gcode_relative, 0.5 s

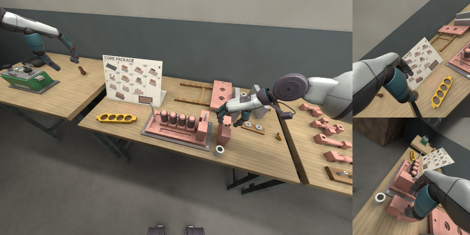R 549 -255 158, 0 0 -100, 36 93 0, 46, tips 22 25 153, 30 91 154, 6 91 155. L 698 465 379, 0 0 -100, -87 49 0, 53, tips 21 -21 153, 30 -95 155, 6 -95 155. Base. Head 0 51. Camera 209 0 616, 63 0 -78, 0 -100 0

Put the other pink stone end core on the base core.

T1 G91 G1 X0.0 Y0.0 Z0.0 A0.0 B0.0 C0.0 S45.6
M100 (base) 1.2 -34.9 3.9
